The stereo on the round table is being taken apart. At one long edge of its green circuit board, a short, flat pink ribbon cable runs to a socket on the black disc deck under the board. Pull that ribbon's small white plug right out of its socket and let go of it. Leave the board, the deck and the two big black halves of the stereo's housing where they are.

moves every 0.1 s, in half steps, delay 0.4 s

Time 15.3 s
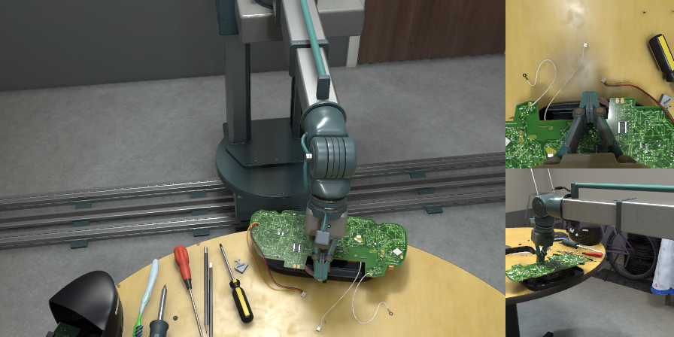C543 R529727420495595469401500516000e531673462

R504448512476498508500
R505434515470498510540
R507422519465498511540
R509416523465498511540
R511416524465498511540
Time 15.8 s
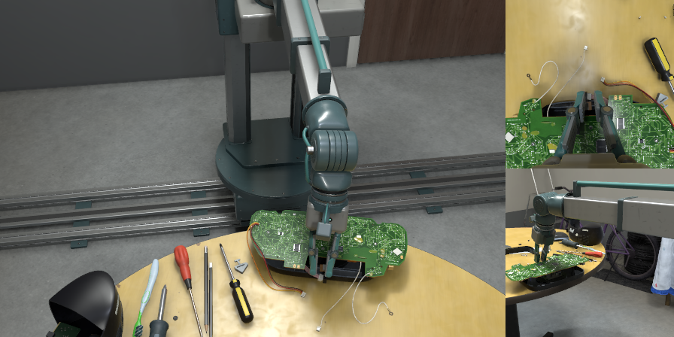C543 R530724420494593464401500516015e532671466

R511416524467500510540
R510420521470500510537
R509428520476500508500
R508444517481500507500
R506458513485500505500
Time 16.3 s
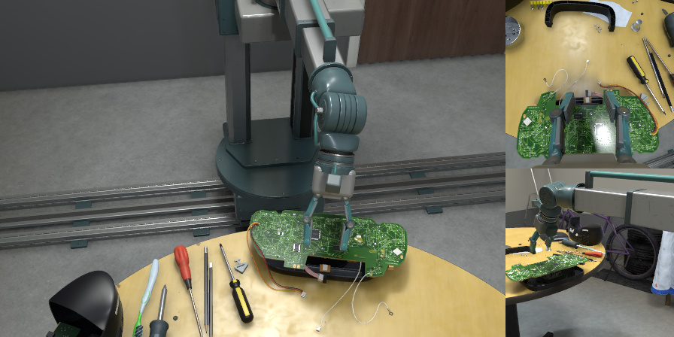C543 R531709424488582444401496515059e536663481

R505476508
hold
R500496500
hold
hold
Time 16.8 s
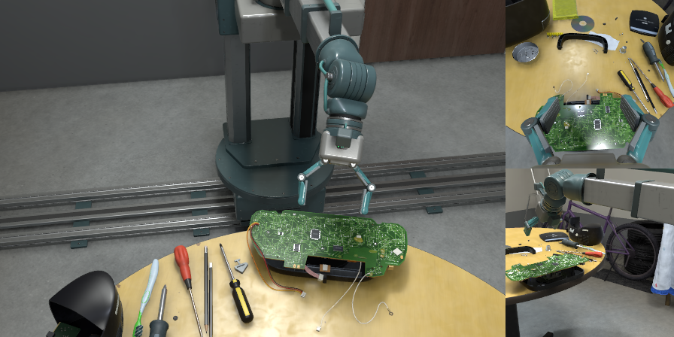C543 R533695428484571431402493516096e539657492

R500500500
hold
hold
hold
hold
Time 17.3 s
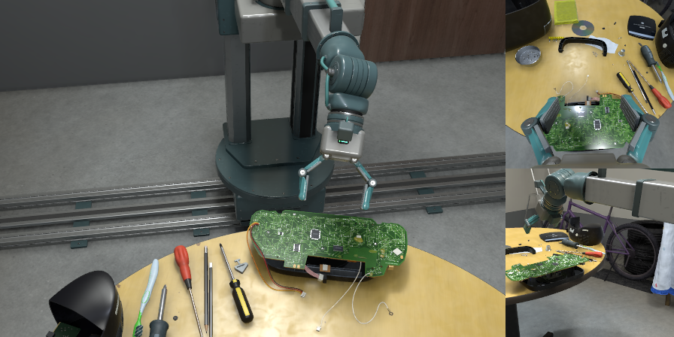C543 R533693429483569430402493516096e540656493

hold
hold
hold
hold
hold
